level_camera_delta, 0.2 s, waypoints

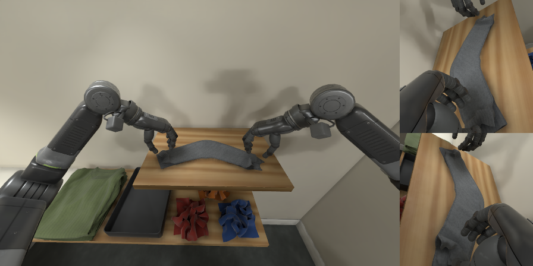R 192 311 327, -1 100 1, -88 -2 47, 36, tips 15 22 124, 21 72 125, 4 72 125, -13 73 121, -28 75 109. L -127 309 344, 2 100 1, -91 2 -41, 36, tips 15 -21 124, 21 -73 125, 4 -72 126, -13 -73 121, -28 -75 109. Base. Head 0 35. Camera 703, 0 58 81, 100 0 0

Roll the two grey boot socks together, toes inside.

R500502500499501501502t500498500i500503500m500502500r500503500l500503500 L500500500500500500501t500500500i500500500m500500500r500500500l500500501 B500500500
